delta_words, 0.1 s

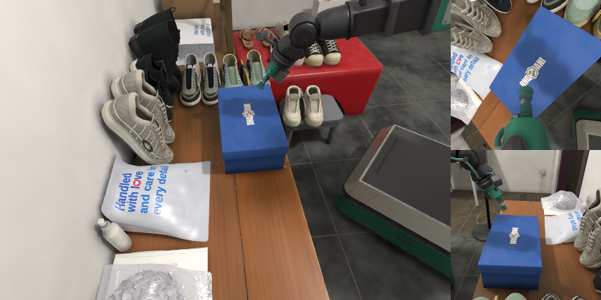R 76 453 632, -50 86 5, 54 27 80, 40. Camera 1101, -5 76 65, 100 6 0

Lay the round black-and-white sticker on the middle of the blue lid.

R right 16 up 27 near 2 tipaway 1 tipleft 9
